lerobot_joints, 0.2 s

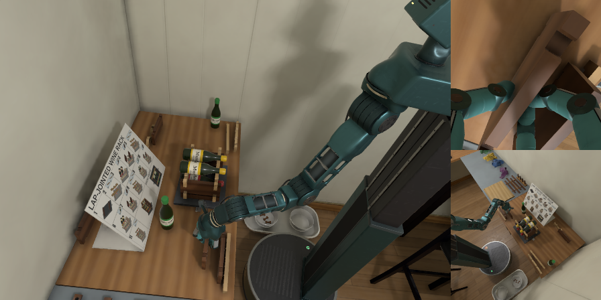R joints -40 18 85 -19 -68 -150, 456 276 70, 0 0 -100, -98 -20 0, 6, tips 0 -21 153, 6 3 148, -5 3 150. Torso joints 773. Base. Camera 359 739 1026, 13 -70 -71, -96 -28 10
{"j1.pos": -40.4, "j2.pos": 18.2, "j3.pos": 85.2, "j4.pos": -19.4, "j5.pos": -68.3, "j6.pos": -149.8, "grip.pos": 4, "thumb_x.pos": 0.0, "thumb_y.pos": -21.0, "thumb_z.pos": 152.7, "index_x.pos": 5.9, "index_y.pos": 3.4, "index_z.pos": 148.3, "middle_x.pos": -5.4, "middle_y.pos": 3.1, "middle_z.pos": 149.7, "t1.pos": 772.9, "forward.pos": 0.0, "left.pos": 0.0, "turn_left.pos": 0.0}

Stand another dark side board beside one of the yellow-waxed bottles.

{"j1.pos": -39.9, "j2.pos": 19.3, "j3.pos": 90.9, "j4.pos": -19.1, "j5.pos": -74.8, "j6.pos": -151.8, "grip.pos": 19, "thumb_x.pos": 0.0, "thumb_y.pos": 15.0, "thumb_z.pos": 129.5, "index_x.pos": -18.6, "index_y.pos": -15.1, "index_z.pos": 124.8, "middle_x.pos": 22.1, "middle_y.pos": -16.9, "middle_z.pos": 121.7, "t1.pos": 772.9, "forward.pos": 0.0, "left.pos": 0.0, "turn_left.pos": 0.0}
